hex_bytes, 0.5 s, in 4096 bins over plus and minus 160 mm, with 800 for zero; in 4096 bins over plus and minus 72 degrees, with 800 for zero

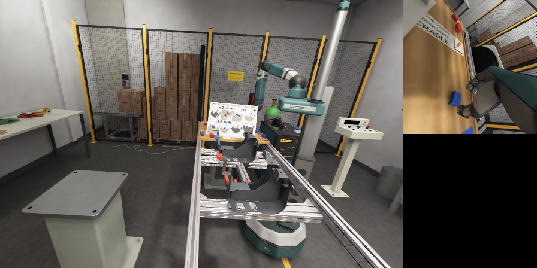R 485 453 1679, 16 95 26, -73 -7 68, 44, tips 15 17 125, 21 76 125, 4 76 125. Base. Camera 517, 2 34 94, 100 -5 0

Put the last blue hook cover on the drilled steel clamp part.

7DC8047BB8269D9ABA887800800800800800800800800800800800800
